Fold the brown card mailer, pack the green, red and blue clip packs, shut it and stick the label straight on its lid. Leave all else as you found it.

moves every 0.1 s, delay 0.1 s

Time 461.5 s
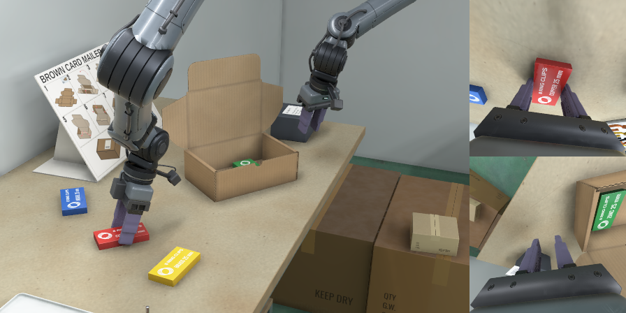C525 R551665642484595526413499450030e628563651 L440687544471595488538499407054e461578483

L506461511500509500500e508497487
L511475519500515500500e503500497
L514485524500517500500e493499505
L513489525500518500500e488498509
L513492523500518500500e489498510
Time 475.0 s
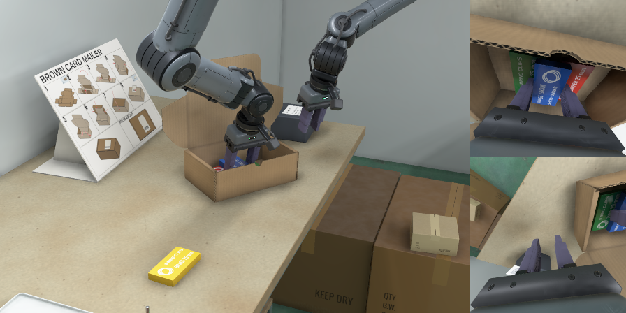C525 R551665642484595526413499450030e628563651 L505683620484595527413499450054e469589539

hold
L500500500500500500500
hold
L500500500
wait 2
R499495501501493500510 L502478497e493498493
R498490502501486501500 L503457494500501500472e489498484
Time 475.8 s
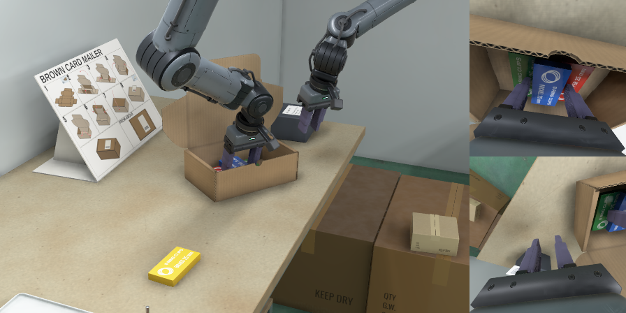C525 R551664642483595526414499449030e629562652 L504682619484595527413499450068e467589538

R498489502500484501500 L496453492500506500500e487498478
R499489502500485501500 L489457490501511500500e486496476
R498489501500485501500 L483467489501514500500e483493478
R498489501501484501500 L480476489501516500500e480489482
R498489502501484501500 L479482490501517500500
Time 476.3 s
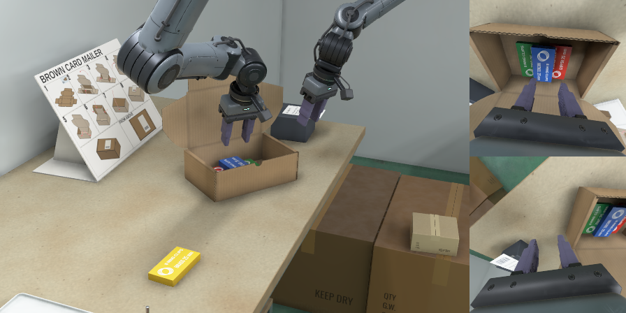C525 R550659643476595521431498428040e632556655 L501661615488595530407500463040e460587528

R498488502500485501500 L479485490501518500500
R499489501500485501500 L479488490501518500500
R499489502500485501500 L479488490501517500500
R499489501500485501500 L479488489501517500500
R498489502501484501500 L479489489501517500500
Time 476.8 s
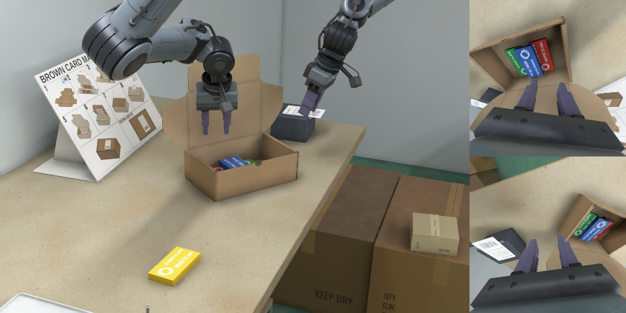C525 R549652644468594513458498409040e637549657 L488652609500594535400501499040e445575518

R499489502501484501500 L479490489501517499500
R498489502500485501500 L479489490501517499500
R498489502500485501500e502488504 L479489490501517500500
R498489503500485501500e501488504 L479489489501517500500
R498489503500485501500e501489504 L479489490501517500500
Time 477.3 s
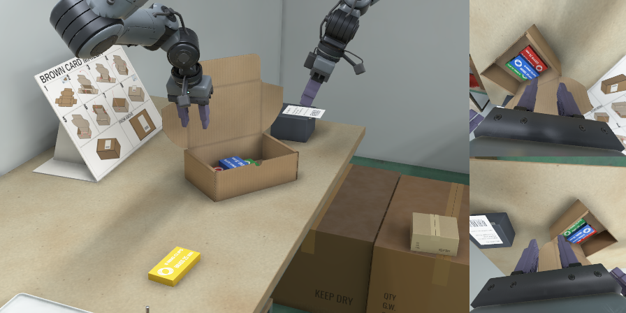C525 R549646645464593504484498401040e639544658 L477646604511593535404501529040e437566512

R497490503500485501500 L479490491501517500500
R497490504500485501500 L480490493501517499500
R496490505501484501500 L480490494501517499500
R496491507500484502500 L480490497502517499500
R494491508500485502500 L481491500501517499500
